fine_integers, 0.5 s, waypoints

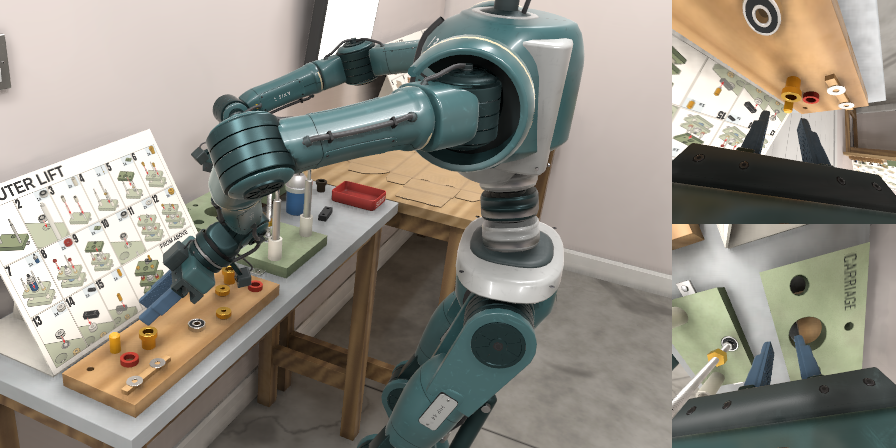R 548 -134 55, 0 0 -100, 98 -17 0, 30. L 483 320 71, 62 36 -70, -50 87 0, 39. Base. Camera -30 1163 687, 23 -88 -43, -96 -28 7
54806,-13395,5477,-24068,-20187,-12,2997,48332,31961,7092,-6147,22826,2535,3931,0,0,0

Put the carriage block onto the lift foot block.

54852,-13405,4734,-24070,-20185,-8,2997,48374,32329,6933,-6156,22812,2541,3931,-2,0,0
